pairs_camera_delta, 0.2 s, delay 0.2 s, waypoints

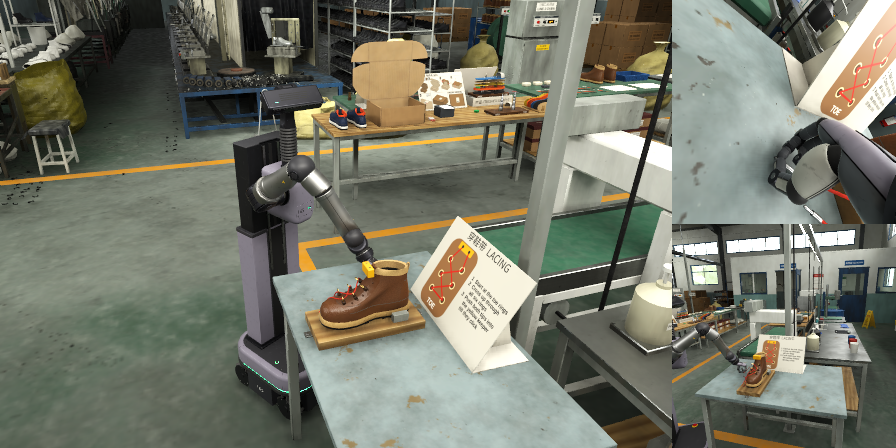R 152 217 1750, 0 90 44, 89 20 -41, 0, tips 14 33 90, 16 44 92, 5 37 57, -8 34 51. Base. Camera 968, -1 -90 -44

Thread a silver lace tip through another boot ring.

position x=+0 y=+0 z=+0 rotation rx=+0.7 ry=+0.7 rz=+0.1 thumb thumb_x=+0 thumb_y=+0 thumb_z=+0 index index_x=+0 index_y=-2 index_z=-1 middle middle_x=+0 middle_y=+0 middle_z=+0 ring ring_x=+0 ring_y=+0 ring_z=+0 | base forward=+0 left=+0 turn_left=+0.0
